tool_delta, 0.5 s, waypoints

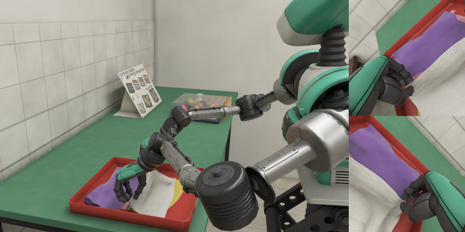R -78 529 1041, 0 100 -1, -99 0 10, 4, tips 15 37 122, 20 55 126, 4 57 125, -13 60 123, -29 62 110. L -120 529 844, 0 100 1, 94 0 -33, 4, tips 16 -37 122, 23 -55 125, 4 -58 126, -13 -61 123, -30 -63 110. Base. Camera 585, 1 30 95, 100 -2 0

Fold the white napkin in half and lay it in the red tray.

R500500498498500499530t500486502i500516500m500514500r501512499l501512499 L500500498500500500531t499516502i498483501m500486499r500488498l501489499 B500500500
